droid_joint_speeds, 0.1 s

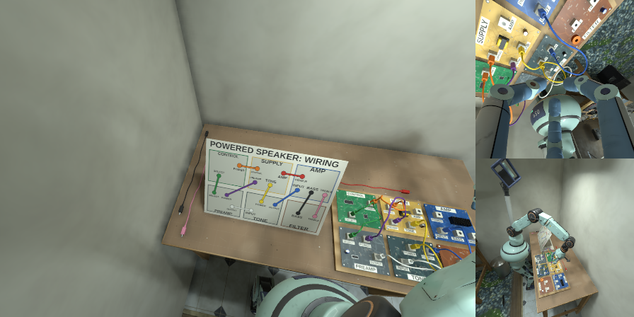R joints 43 43 74 -10 84 134, 331 -388 228, -45 11 -89, -89 -13 44, 27, tips 0 -21 147, 19 11 146, -19 11 146. Torso joints 316. Base. Camera 37 224 754, 53 11 -84, 20 -98 0

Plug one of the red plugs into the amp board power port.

[-0.09, -0.18, 0.17, -0.03, -0.22, -1.33, 0.81, 0.000, 0.000, 0.000, 0.000, 0.000, 0.000, 0.000, 0.000, 0.000, 0.000, 0.000, 0.000, 0.00]
